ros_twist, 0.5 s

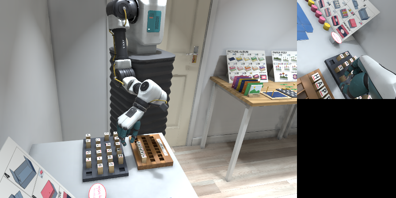R 429 -349 69, 0 -4 -100, 14 -99 4, 10, tips 16 29 124, 15 65 125, 6 43 74, -10 40 66, -21 39 59. Base. Camera 1031 -716 578, -73 55 -41, 57 82 7

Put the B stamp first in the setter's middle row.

twist: {linear: {x: 0.043, y: -0.178, z: -0.002}, angular: {x: 0.00, y: 0.00, z: 1.43}}
gripper: {position: 0.011}
thumb: {thumb_x: -0.002, thumb_y: -0.001, thumb_z: 0.000}
index: {index_x: 0.000, index_y: 0.000, index_z: 0.000}
middle: {middle_x: 0.000, middle_y: 0.000, middle_z: 0.000}
ring: {ring_x: 0.000, ring_y: 0.000, ring_z: 0.000}
little: {little_x: 0.000, little_y: 0.000, little_z: 0.000}
cmd_vel: {linear: {x: 0.000, y: 0.000}, angular: {z: 0.000}}
